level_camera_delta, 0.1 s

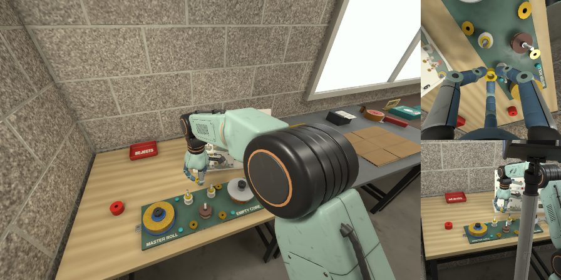R -47 509 441, 0 100 -1, -65 -1 -76, 19, tips 0 -17 146, 14 8 146, -17 9 146. Base. Camera 619, 0 58 81, 100 0 0

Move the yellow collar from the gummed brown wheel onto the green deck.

R498543506501499500485t500508496i488493494m512494494 B500500500
